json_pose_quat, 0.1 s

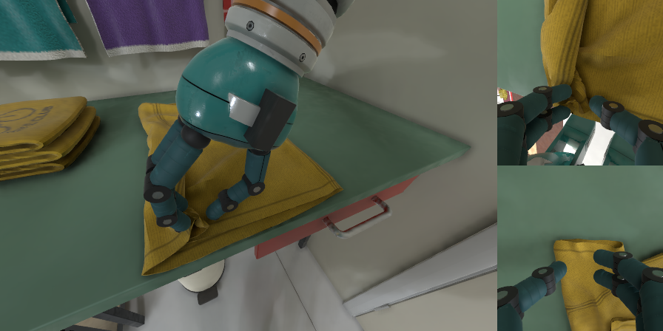R 614 -183 930, 6 0 -100, -97 22 -5, 27, tips 0 -22 146, 12 21 147, -12 21 147. L 299 2 892, -7 46 -89, 11 -88 -46, 18, tips 0 18 145, 12 -17 146, -12 -17 146. Base. Head -15 42. Camera 189 -22 1043, 72 -19 -67, -26 -97 0
{"right": {"position": [0.614, -0.183, 0.930], "rotation": [0.023, -0.623, 0.781, -0.016], "gripper": 0.027, "thumb": [0.000, -0.022, 0.146], "index": [0.012, 0.021, 0.147], "middle": [-0.012, 0.021, 0.147]}, "left": {"position": [0.299, 0.002, 0.892], "rotation": [0.237, -0.969, -0.061, 0.021], "gripper": 0.018, "thumb": [0.000, 0.018, 0.145], "index": [0.012, -0.017, 0.146], "middle": [-0.012, -0.017, 0.146]}, "base": [0.000, 0.000, 0.000], "head": [-0.262, 0.733]}

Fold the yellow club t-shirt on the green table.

{"right": {"thumb": [0.000, -0.023, 0.146], "index": [0.012, 0.022, 0.147], "middle": [-0.012, 0.022, 0.147]}, "left": {"position": [0.303, -0.013, 0.917], "rotation": [0.196, -0.980, -0.041, 0.017], "gripper": 0.026, "thumb": [0.000, 0.022, 0.145], "index": [0.012, -0.021, 0.146], "middle": [-0.012, -0.021, 0.146]}}
